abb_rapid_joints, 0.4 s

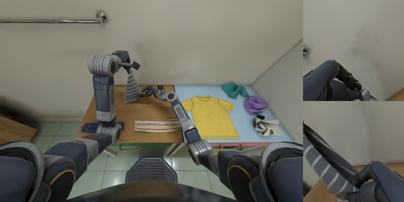R joints 4 24 -23 70 68 -44 9, 559 79 891, -10 90 -42, 99 12 1, 0, tips 15 36 125, 25 48 125, 8 49 126, -10 43 56, -22 41 51. L joints -5 40 -5 109 -2 -87 5, 582 131 1102, 42 -4 -91, -90 7 -42, 0, tips 15 -38 126, 24 -50 126, 6 -50 126, -10 -43 56, -22 -42 51. Torso joints 596. Base. Head 0 54. Camera 107 0 1447, 58 0 -82, 0 -100 0
T_ROB_R: MoveAbsJ [3.5,23.7,-23.3,70.1,67.8,-43.5,9.2], vmax, fine, tool0;
T_ROB_R: g_MoveTo 0.0;
T_ROB_R: Set_thumb [14.7,36.3,125.3];
T_ROB_R: Set_index [24.5,48.0,125.0];
T_ROB_R: Set_middle [7.7,49.0,126.4];
T_ROB_R: Set_ring [-10.0,42.9,55.8];
T_ROB_R: Set_little [-21.6,41.4,50.8];
T_ROB_L: MoveAbsJ [-4.7,40.4,-5.2,109.1,-2.0,-87.3,5.4], vmax, fine, tool0;
T_ROB_L: g_MoveTo 0.0;
T_ROB_L: Set_thumb [15.0,-38.1,125.7];
T_ROB_L: Set_index [24.3,-49.7,125.6];
T_ROB_L: Set_middle [6.2,-50.0,126.0];
T_ROB_L: Set_ring [-9.9,-43.1,55.8];
T_ROB_L: Set_little [-21.8,-41.9,51.2];
Set_torso [596.1];
Set_base [0.0,0.0,0.0];
Set_head [0.1,54.5];

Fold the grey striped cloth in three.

T_ROB_R: MoveAbsJ [7.9,21.7,-23.2,79.8,54.1,-47.9,17.6], vmax, fine, tool0;
T_ROB_R: Set_thumb [15.8,49.4,121.6];
T_ROB_R: Set_index [22.4,42.6,122.8];
T_ROB_R: Set_middle [6.0,42.1,122.7];
T_ROB_R: Set_ring [-10.2,43.2,55.5];
T_ROB_R: Set_little [-21.2,41.3,50.8];
T_ROB_L: MoveAbsJ [-5.0,40.1,-4.8,109.1,-2.3,-87.2,6.6], vmax, fine, tool0;
T_ROB_L: Set_thumb [15.5,-52.9,120.6];
T_ROB_L: Set_index [22.8,-43.9,122.9];
T_ROB_L: Set_middle [5.8,-43.5,122.9];
T_ROB_L: Set_ring [-10.0,-43.4,55.6];
T_ROB_L: Set_little [-21.1,-41.1,51.8];
Set_base [0.0,0.1,0.0];
Set_head [0.0,54.5];
